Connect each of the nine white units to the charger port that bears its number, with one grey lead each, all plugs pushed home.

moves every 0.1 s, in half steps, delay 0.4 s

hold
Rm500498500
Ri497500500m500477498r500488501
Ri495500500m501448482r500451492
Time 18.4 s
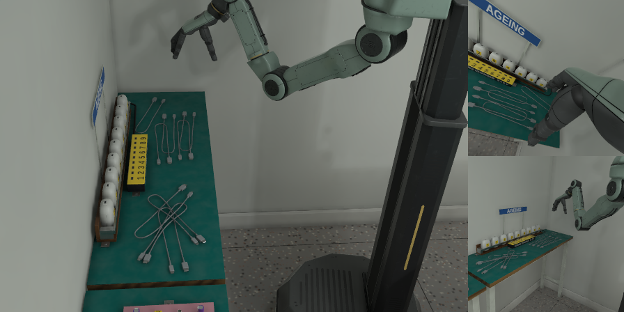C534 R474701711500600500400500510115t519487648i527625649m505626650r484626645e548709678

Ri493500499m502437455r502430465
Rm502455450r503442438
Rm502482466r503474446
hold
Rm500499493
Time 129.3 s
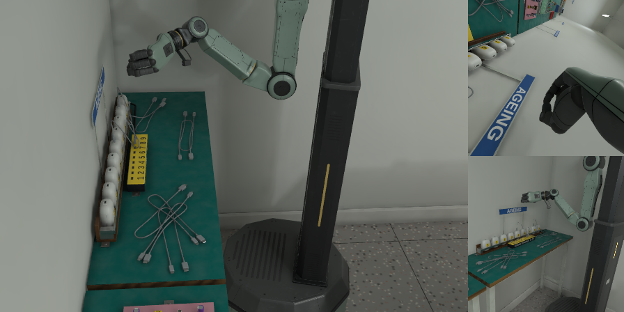C534 R425685645404528490509494401000t522546628i525563630m508553579r487550571e549710683

R500514500e500512500
R500524500e500526500
R500532500e498536500
R500540500t500502500i500498500e500540500
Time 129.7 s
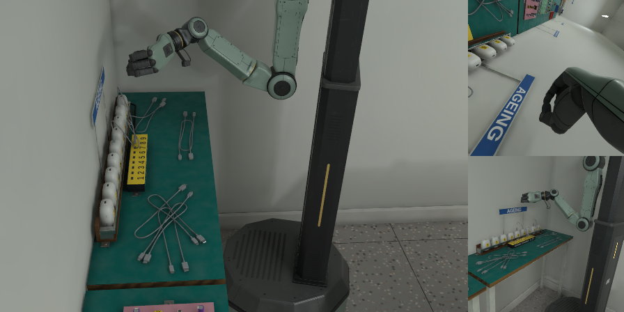C534 R425686645404527490509494401000t522546628i525563630m508553582r487549573e549710683

R500550500e506542499
R500552500t501502499e506540499
R500544500e502540500
R500540500e500540500
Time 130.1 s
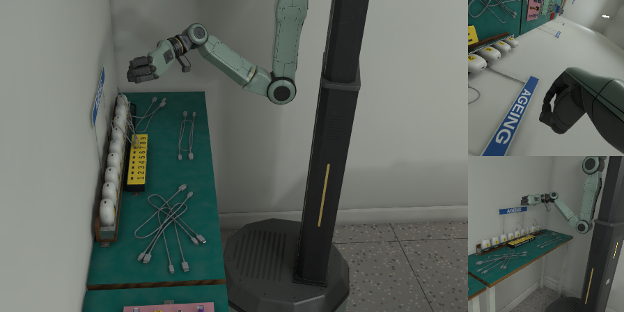C534 R425694645404527490509494401000t522547628i525562631m508553582r487549573e549718683

R500540500e500540500
R500540500e500540500
R500538500e498540500
R500538500e500540500
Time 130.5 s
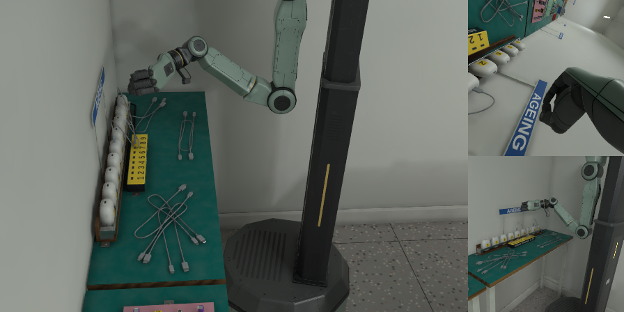C534 R425704645404527490509494401000t522547628i525562631m508553582r487549573e550727683

R500538500e498540500
R500540500e500540500
R500540500e500540500
R500540500e500540500
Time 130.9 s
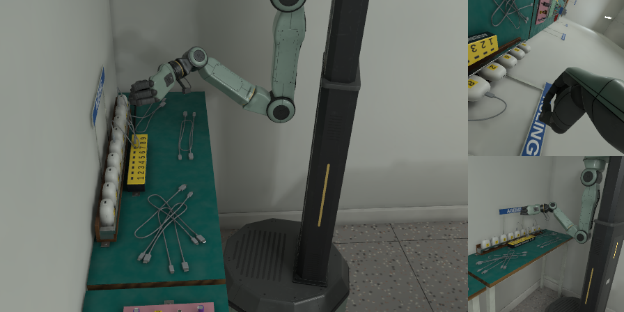C534 R425713645404527490509494401000t522547628i525562631m508553582r487549573e550736683

R500538500e500540500
R500536500e498540500
R500540500e500540500
R500540500e500540500
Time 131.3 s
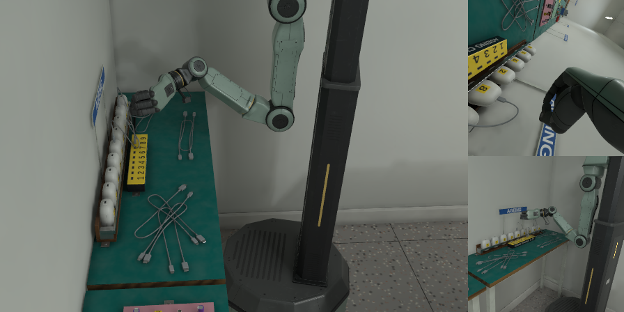C534 R425721645404527490509494401000t522547628i525562631m508553582r487549573e550745683

R500540500e500540500
R500538500e498540500
R500532500e496540501
R500522500e492534499
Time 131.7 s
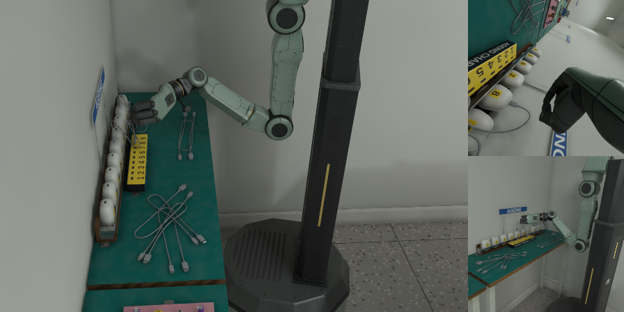C534 R425730645404527490509494401000t522547628i525562631m508553582r487549573e550754683

R500510500e494520501
hold
hold
hold
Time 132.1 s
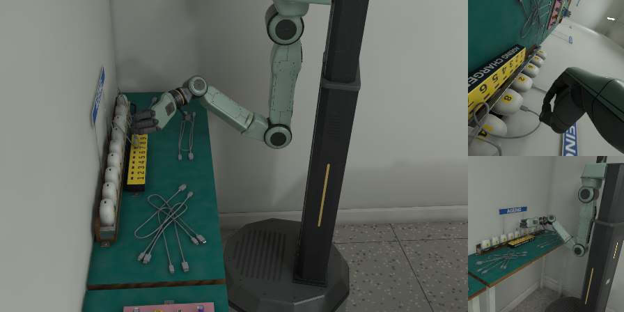C534 R425737645404528490509494401000t522547628i525562631m508553582r487549573e549762683

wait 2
R500508500
R500514500t500501500
R500512500
R500506500t500501499
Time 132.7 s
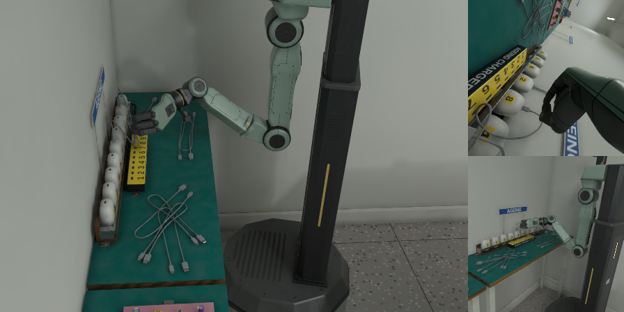C534 R425737645404528490509494401000t522547628i525562631m508553582r487549573e549763683

R500504500i501499499
hold
hold
Ri500499499
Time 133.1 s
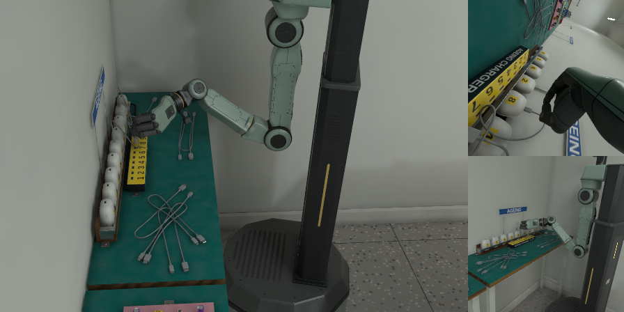C534 R425740645404527490509494401000t522547628i525562631m508553582r487549573e550763683

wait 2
R507504507499502490500t501501500i500500499m500500501r500500501
R514510516499506478500t500497500i499505500m500499504r500500503
R509514537497516466500t500493501i498510501m500499506r500499506
R500518561496526458500t500493501i498510501m499500506r500499506
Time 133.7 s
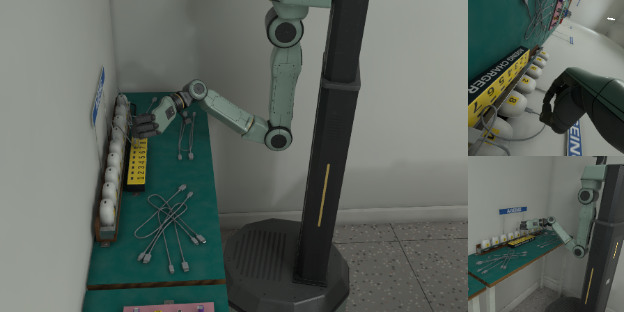C534 R425740645404528490509494401000t522547628i526562630m508553582r487549573e550763683

R492520574494536458500m500500503
R489518578493542463500m500500502
R489514578491546467500
R489510580490548469500t500504500i500498500
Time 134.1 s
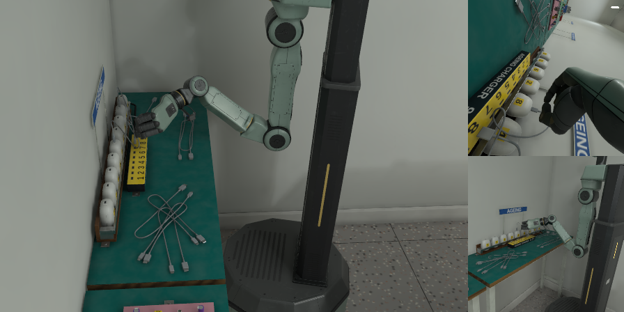C534 R427743651411546497499491400000t522542628i524570631m508552587r487549577e546763683

R491506580488550473500t500506500i500495500
R491504580487552478500
R494502575487552482500t500504500i500495500
R496500575488552484500i500495500
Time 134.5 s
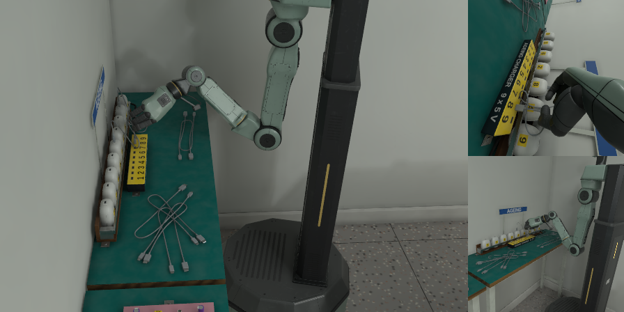C534 R426748672433571521460490409003t522540629i524573631m508552590r487548580e538763684

R498498573486552486500t500503500i500495500
R500496571484554488500t500504500i500496500
R501496568484554490500t500500499i500499499
R503496566485554492500t501502498i501497498m500500499r500500499
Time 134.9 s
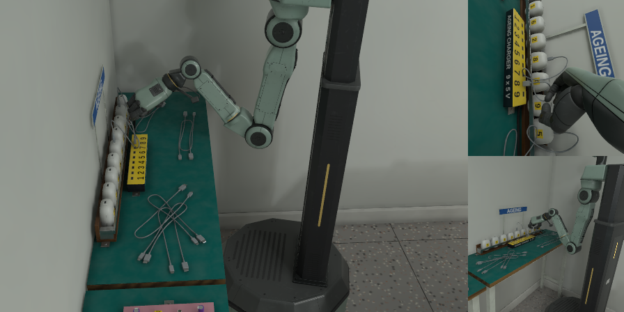C534 R425750688453582534430489429000t522546629i524568631m508552590r487548580e532762685

R503494564485554496500t501506497i501493496m500500496r500500496
R505494562486554498500t502509496i502490495
R506494560486554500500t501504498i501496498m500500496r500500496
R506494558486554502500t500501499i500499499m500500496r500500497
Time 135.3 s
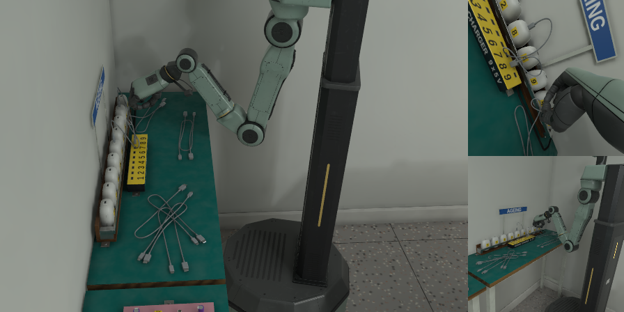C534 R426749704476590537407489464000t522548629i525565631m508552590r487548580e525760687

R506492556486554504500m500500496r500500497
R507492553486554504500m500500497r500501497
R507494552487554506500m500501498
R507496550487554506500m500501500r500501500
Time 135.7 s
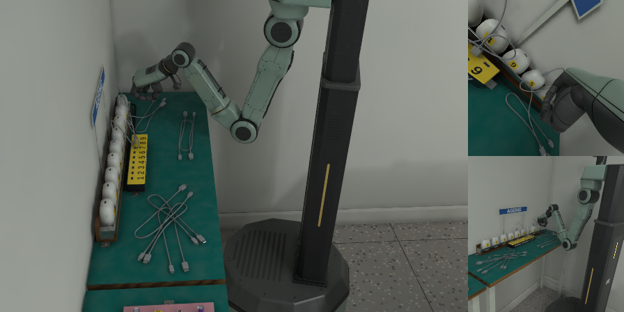C534 R429748719493595531401488512000t522548628i525563630m508552584r487548575e520759689

R509498547489554508500t500501499
R508500545489554510500m500500501
R508504543491554509500t500501500
R506506542491554509500
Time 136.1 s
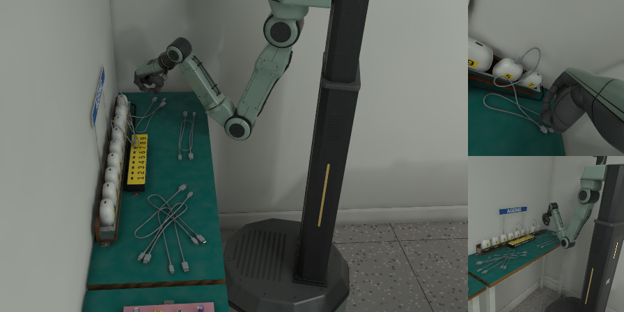C534 R431747730500598521416489553000t522548628i525564630m508553581r487549572e515757692

R503514536491554509500
R502524530491554507500
R498546516489552506500
R495566505488548502500
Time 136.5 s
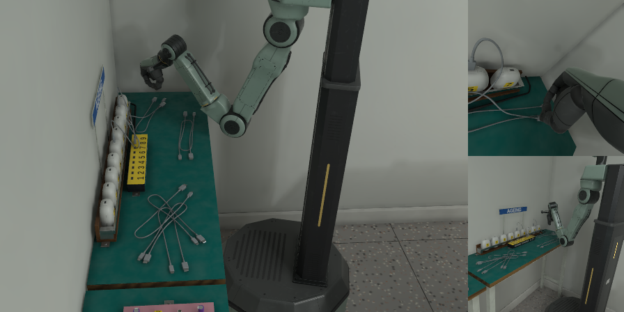C534 R432747739499599513442489580000t522548628i525563630m508553582r487550573e511755693

R493560495492532497500
R495540491494514497500
R497524490496504499500
R499512494498502498500
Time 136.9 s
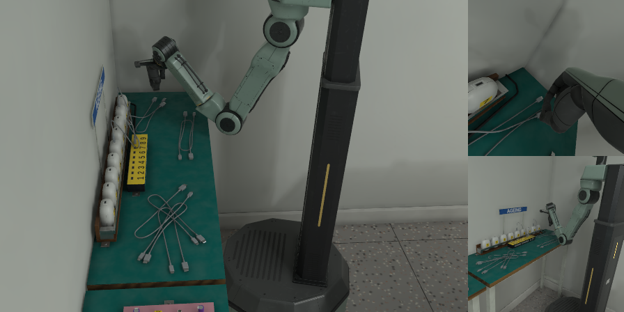C534 R432758744498600504484496599000t522548628i525564630m508553582r487550573e508754694

R500506498
hold
R500502498
hold
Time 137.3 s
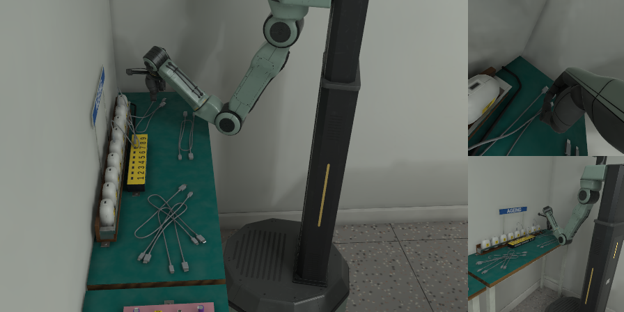C534 R432764742500600501491499600000t522548628i525564630m508553582r487550573e508754693

hold
hold
R500518500
R500536498
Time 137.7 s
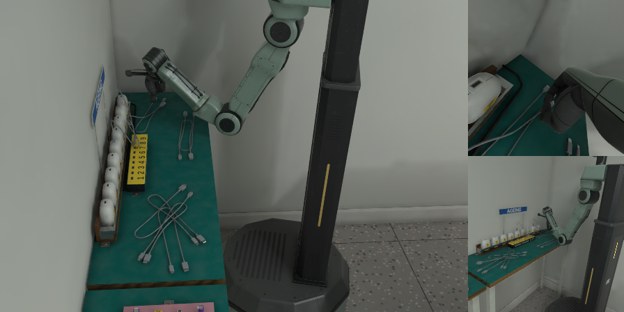C534 R432764742500600500491500600000t522548628i525564630m508553582r487550573e508754693

R500540498
R498534500
R500524500
R502518500
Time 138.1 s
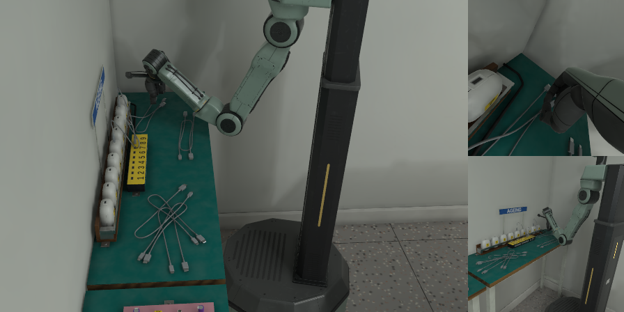C534 R432768742501600500491500600000t522548628i525564630m508553582r487550573e510755693

hold
R502502500
R514498502
R529498504
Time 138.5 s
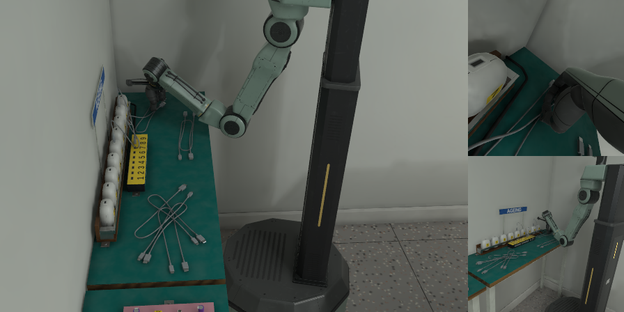C534 R431774741500600500491500600000t522548628i525564630m508553582r487550573e512756692

R537500503
R539502503
R541502504t501503499i501497499r500500501
R543504504t501505498i501495498m500500499r500500499
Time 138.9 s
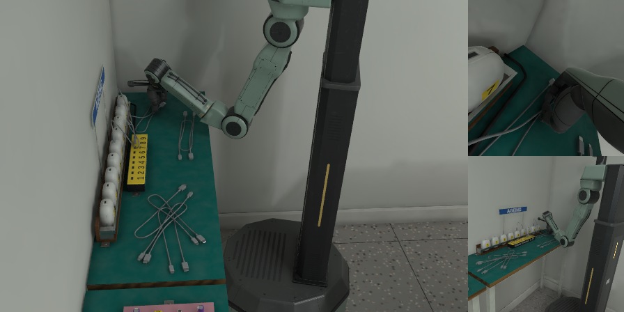C534 R436775742500600500491500600000t522548628i525564630m508553582r487550573e515757692

R543502504t501506497i501494497m500500497r500501497
R543500504500500500500m500500496
R545500504r500501497
R541500504i501495497m500501497r500501498
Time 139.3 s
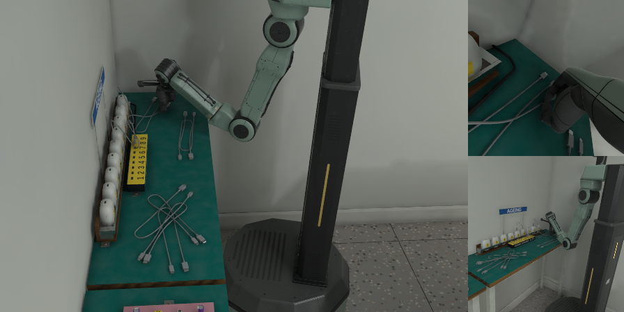C534 R444775743500600500491500600000t522548628i525563630m508553582r487550573e523760690

R525500503t500501499i500499499r500501498
Rm500500501r500500501
Rt500500499m500499503r500499503
Rm500499504
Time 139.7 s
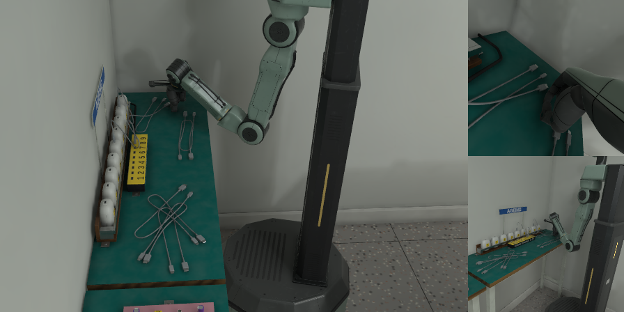C534 R453775744500600500491500600000t522548628i525563630m508553578r487551569e531761689

R496500499r500499503
R492498499t501501500m500500502
R494488501
R498478500m500500501
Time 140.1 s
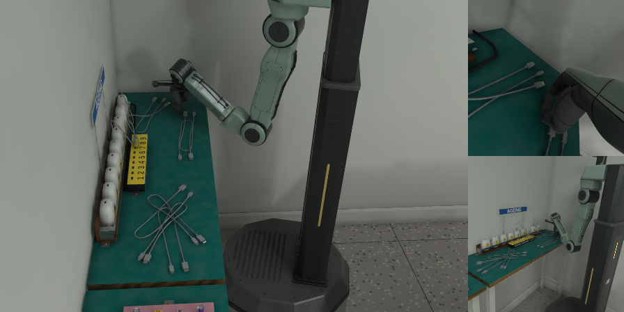C534 R454775744500600500491500600000t522547628i525563630m508553580r487551571e531761689

R500472500t500502500
R500472500
R500480500
R500488500
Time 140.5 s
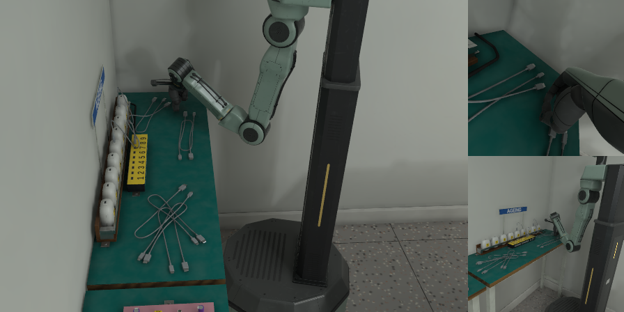C534 R453773744500600500491500600000t522547628i525563630m508553581r487550573e529761689

R500494500
hold
R500500500
hold
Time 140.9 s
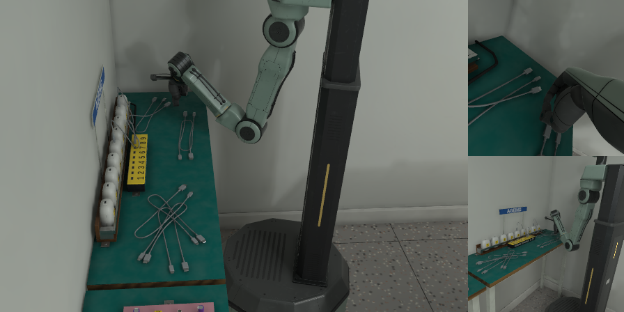C534 R453768744500600500491500600000t522548628i525563630m508553582r487550573e527760690

hold
R500496500
R500490500e500490500
R500480500e502478500
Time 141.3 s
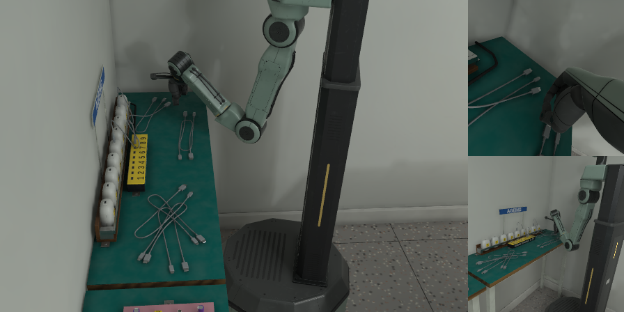C534 R453768744500600500491500600000t522548628i525563630m508553582r487550573e526760690

R500470500e502468500
R500462500e500462500
R500454500e496458503
R500450500e496458503
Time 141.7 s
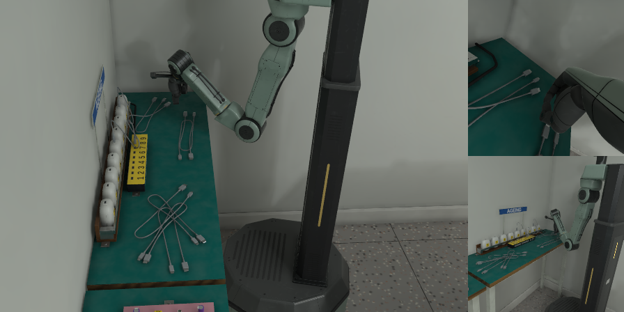C534 R453765744500600500491500600000t522548628i525563630m508553582r487550573e526758690

R500454500e496458501
R500458500e500460500
R500460500e500460500
R500460500e500460500
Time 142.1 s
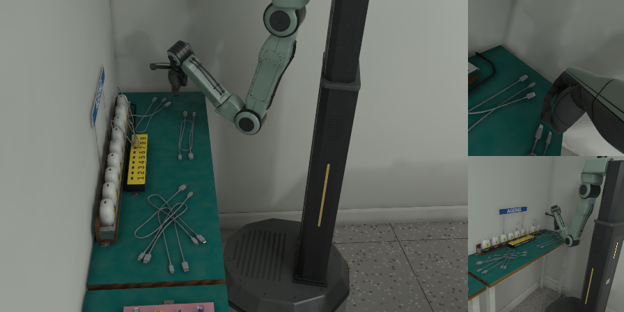C534 R453755744500600500491500600000t522548628i525563630m508553582r487550573e525749690

R500462500e500460500
R500460500e500460500
R500462500e502460500
R500460500e500460500
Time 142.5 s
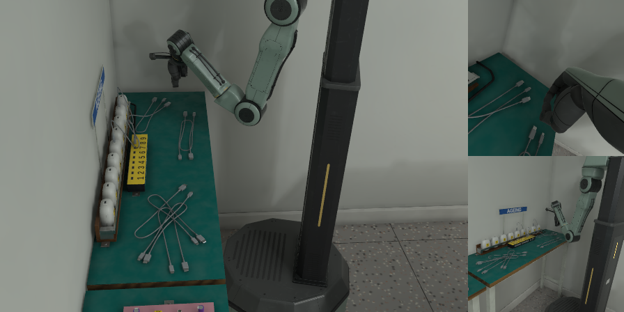C534 R453746744500600500491500600000t522548628i525563630m508553582r487550573e525740691

R500460500e500460500
R500458500e500460500
R500460500e500460500
R500462500e502460500
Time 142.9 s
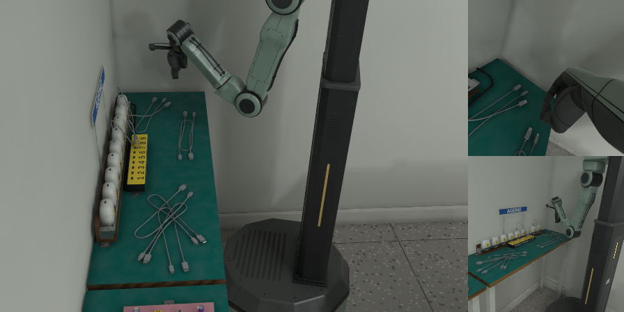C534 R453736744500600500491500600000t522548628i525563630m508553582r487550573e525731691

R500462500e502460500
R500460500e500460500
R500460500e500460500
R500460500e500460500
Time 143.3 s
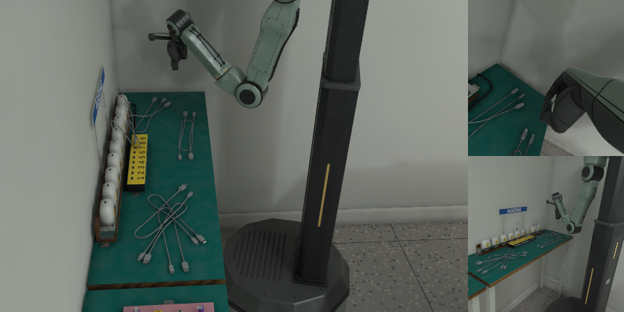C534 R453728744500600500491500600000t522548628i525563630m508553582r487550573e525722691

R500466500e504460499
R500474500e508464497
R500486500t500501499e506478497
hold
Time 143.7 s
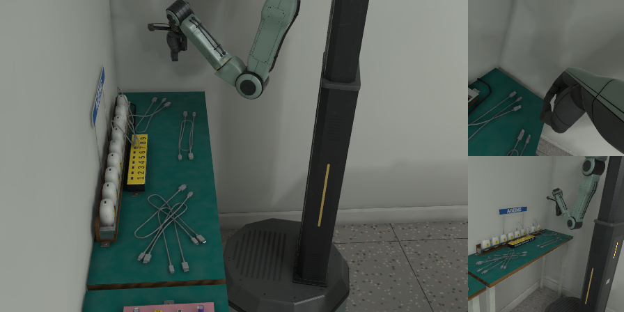C534 R453719744500600500491500600000t522548628i525563630m508553582r487550573e525713691

R500498500
hold
hold
R494496501499492496500
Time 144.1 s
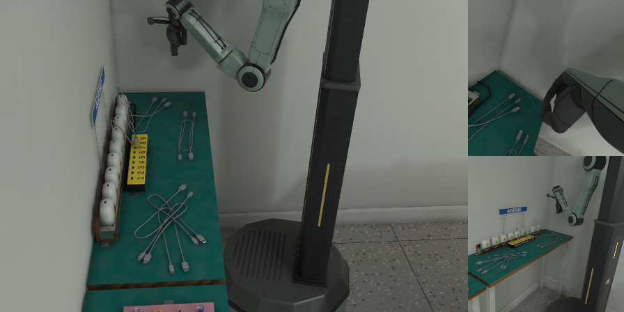C534 R453715744500600500491500600000t522548628i525563630m508553582r487550573e526708690

R488496502501482490500t501500500i500501500m500500502r500499501
R484506504501470480500t500495500i499506500m500499504r500499504
R482516502500460470500t500492500i499510500m500498505r500499506
R484520500497456466500t500492501i499509501m500499504r500499506
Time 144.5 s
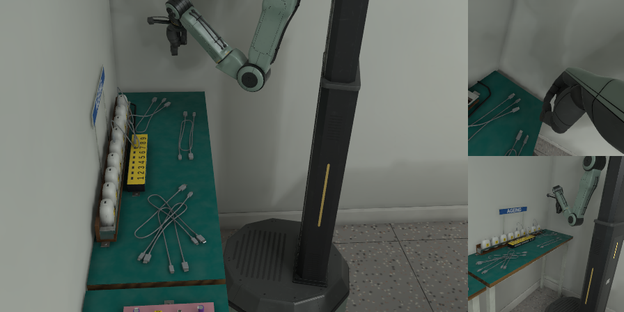C534 R453715744501600500488500599000t522548628i525563630m508553582r487550573e526708690

R488522500495456466500
R490524501495458466500m499502503r500500501
R492524501495458466500
R492522501494456469500
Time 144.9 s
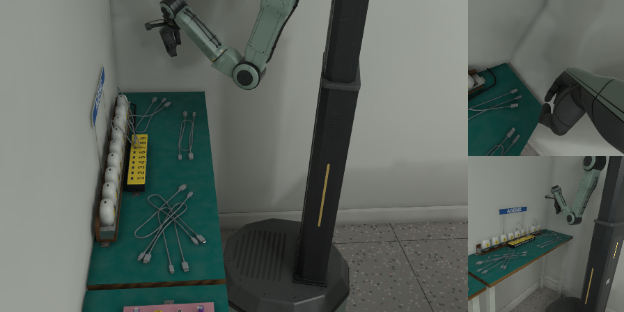C534 R450718744525597503458508590003t522540628i524573631m508551587r487548579e521706692

R492522503492456469500t500501500
R495522505492456469500
R495522505492456469500
R495522505492456471500
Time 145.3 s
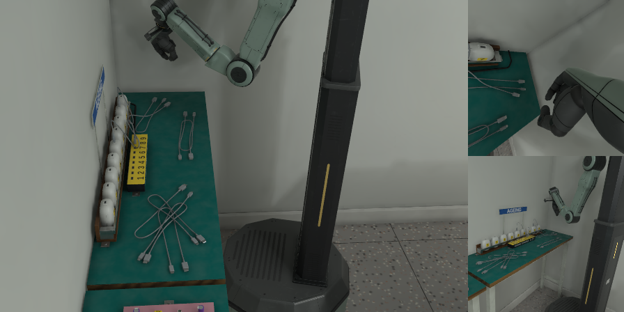C534 R449723745545589510437523574006t522538629i524574631m508553589r487548580e516705694

R495520505490456471500
R495520507490454471500
R493520507490454471500
R493520507488456471500
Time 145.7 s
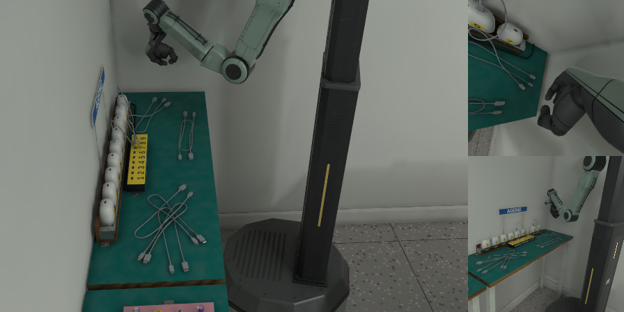C534 R448727747560577523424545548005t522539629i524575631m508553590r487548580e512703696

R493520507486456474500
R493520509486454474500
R495520509486454474500
R493518509485454476500
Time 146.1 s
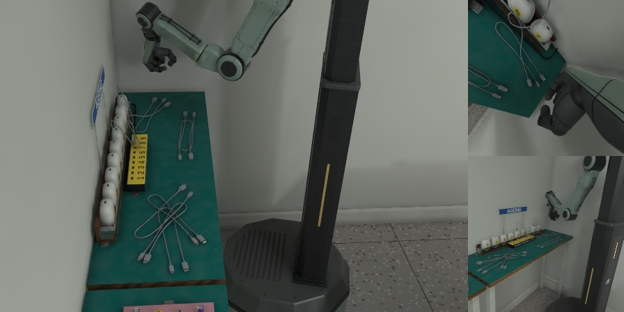C534 R447732749565564539426565516005t522539629i524575631m508553590r487548580e507701698

R491520507483454476500
R491522507483454476500
R491522509483454476500
R491522507481454478500
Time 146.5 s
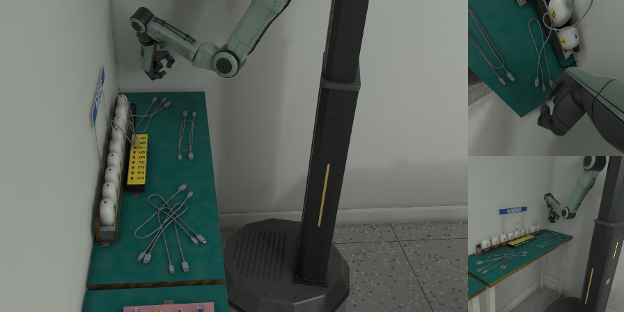C534 R445736752559556558444580479005t522539629i524575631m508553590r487548580e504699699

R491522505479454479500
R491522505479454479500
R490524503479454481500
R490526503477454481500
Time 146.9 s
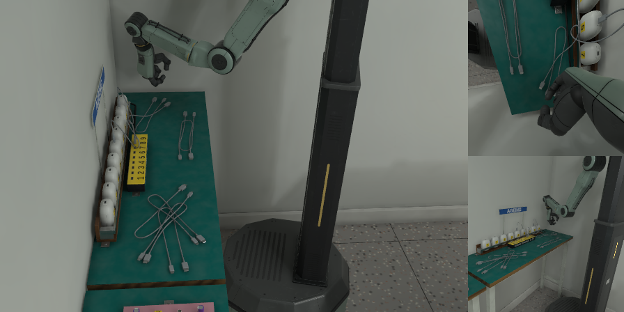C534 R443741754549555568468584455005t522539629i524575631m508553590r487548580e500697701

R492526501475454481500
R494526499475456481500
R492526499475456483500
R494528497473454483500
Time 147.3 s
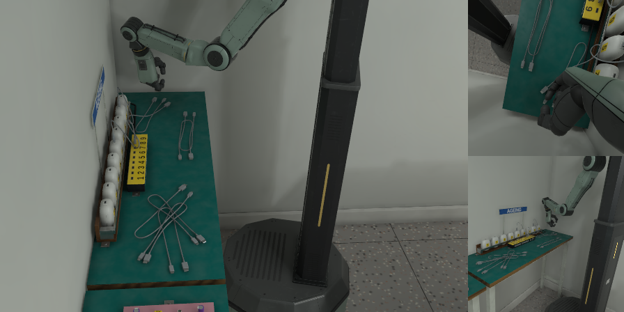C534 R440747755530562573506575434005t522539629i524575631m508553590r487548580e496694703

R495528493472456484500
R497528490470456486500
R499530490470456486500
R500530488468458486500
